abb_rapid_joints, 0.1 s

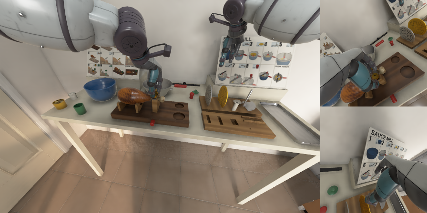R joints 147 45 -94 82 65 -99 81, 888 -369 243, -1 -1 -100, 64 -77 0, 59, tips 21 4 153, 21 112 155, 9 54 93. L joints 166 36 -118 118 82 -58 70, 702 26 158, -2 0 -100, -97 25 2, 34, tips 21 -31 153, 34 -85 155, 9 -85 154. Torso joints 279. Base. Head 0 36. Camera 265 0 393, 80 0 -59, 0 -100 0
T_ROB_R: MoveAbsJ [147.0,45.2,-94.3,82.1,65.4,-99.3,80.7], vmax, fine, tool0;
T_ROB_R: g_MoveTo 58.8;
T_ROB_R: Set_thumb [21.5,3.7,153.4];
T_ROB_R: Set_index [20.9,111.7,154.6];
T_ROB_R: Set_middle [8.8,54.0,93.2];
T_ROB_L: MoveAbsJ [165.6,36.4,-117.6,117.7,82.3,-57.6,70.3], vmax, fine, tool0;
T_ROB_L: g_MoveTo 33.6;
T_ROB_L: Set_thumb [21.4,-31.1,153.1];
T_ROB_L: Set_index [34.0,-85.2,154.9];
T_ROB_L: Set_middle [9.0,-84.9,154.3];
Set_torso [279.3];
Set_base [0.0,0.0,0.0];
Set_head [0.0,36.5];

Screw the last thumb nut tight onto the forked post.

T_ROB_R: MoveAbsJ [146.9,45.2,-94.3,82.0,65.4,-99.2,80.6], vmax, fine, tool0;
T_ROB_R: g_MoveTo 58.6;
T_ROB_R: Set_thumb [21.5,4.0,153.4];
T_ROB_R: Set_index [21.0,111.9,154.6];
T_ROB_R: Set_middle [8.8,53.9,92.5];
T_ROB_L: MoveAbsJ [158.9,32.6,-108.7,117.0,77.3,-79.6,95.2], vmax, fine, tool0;
T_ROB_L: g_MoveTo 34.2;
T_ROB_L: Set_thumb [21.6,-30.1,153.1];
Set_base [0.1,0.0,0.0];
